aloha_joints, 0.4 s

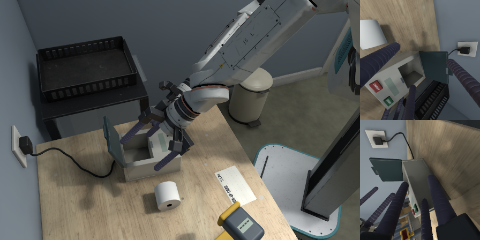R joints 80 -15 78 62 46 17 -100, 599 462 954, 32 85 -41, 56 -52 -65, 50. L joints 158 15 -33 117 17 6 -108, 561 608 1042, 51 41 -76, 59 48 65, 114. Torso joints 753. Camera 312 997 1694, 24 -60 -76, -91 -42 5
[2.752, 0.268, -0.577, 2.050, 0.302, 0.112, -1.884, 0.99, 1.399, -0.264, 1.360, 1.084, 0.797, 0.290, -1.744, 0.43, 0.753]

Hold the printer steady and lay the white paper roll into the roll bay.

[2.801, 0.397, -0.706, 2.012, 0.240, -0.074, -1.901, 1.00, 1.408, -0.268, 1.343, 1.081, 0.817, 0.291, -1.752, 0.42, 0.753]
